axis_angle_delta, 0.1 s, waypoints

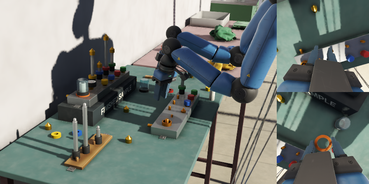R 582 -149 101, 22 15 -96, 58 -81 1, 56. L 499 112 108, 19 -11 -98, -46 -89 1, 32. Base. Camera 109 1485 655, 31 -88 -35, -94 -35 3

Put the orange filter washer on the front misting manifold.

right position: -3.9 9.4 0.0; rotation: 0.03 0.01 1.00 14.6; gripper: 4.8
left position: 3.8 9.2 0.4; rotation: 0.05 0.07 1.00 15.8; gripper: 3.2
base: 0.0 0.0 0.0
